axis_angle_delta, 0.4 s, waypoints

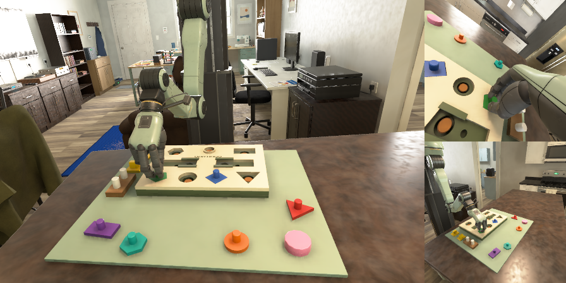R 626 -45 64, 0 0 -100, 100 -5 0, 8, tips 19 39 148, 31 66 150, 8 68 149, -14 52 67. Base. Camera 1224 211 426, -90 -14 -41, -12 99 -7

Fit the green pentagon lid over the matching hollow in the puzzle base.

gripper: 1.1; thumb: 0.0 -0.1 0.0; index: 0.0 0.2 0.0; middle: 0.0 0.1 0.0; ring: 0.0 -0.1 0.1
base: 0.0 0.0 0.0
